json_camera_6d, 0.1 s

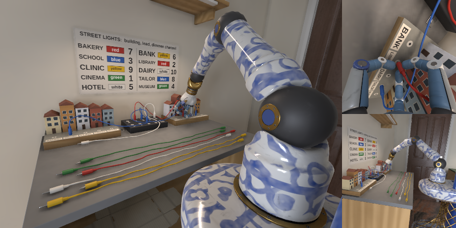R 73 7 934, -25 82 51, -52 -56 65, 17, tips 0 -17 131, 14 8 133, -14 8 133. Base. Camera 279, 4 -97 -25
{"arm": {"position": [0.073, 0.007, 0.934], "rotation": [-0.819, 0.104, -0.565, -0.517, -0.562, 0.646], "gripper": 0.017, "thumb": [0.000, -0.017, 0.131], "index": [0.014, 0.008, 0.133], "middle": [-0.014, 0.008, 0.133]}, "base": [0.000, 0.000, 0.000]}

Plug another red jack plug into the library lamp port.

{"arm": {"position": [0.072, 0.003, 0.933], "rotation": [-0.819, 0.117, -0.561, -0.529, -0.532, 0.661], "gripper": 0.029, "thumb": [0.000, -0.020, 0.133], "index": [0.019, 0.012, 0.133], "middle": [-0.019, 0.013, 0.132]}, "base": [0.000, 0.000, 0.000]}
